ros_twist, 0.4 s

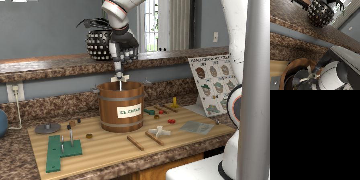R 661 101 239, 1 -1 -100, 85 -53 1, 4, tips 22 49 177, 22 86 178, 9 64 89, -15 61 80, -31 60 73. Base. Camera -346 516 430, 88 -42 -24, -44 -90 -3

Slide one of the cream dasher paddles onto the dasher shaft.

twist: {linear: {x: -0.001, y: -0.001, z: -0.016}, angular: {x: 0.00, y: 0.00, z: 0.00}}
gripper: {position: 0.000}
thumb: {thumb_x: 0.000, thumb_y: 0.000, thumb_z: 0.000}
index: {index_x: 0.000, index_y: 0.000, index_z: 0.000}
middle: {middle_x: 0.000, middle_y: 0.000, middle_z: 0.000}
ring: {ring_x: 0.000, ring_y: 0.000, ring_z: 0.000}
little: {little_x: 0.000, little_y: 0.000, little_z: 0.000}
cmd_vel: {linear: {x: 0.000, y: 0.000}, angular: {z: 0.000}}
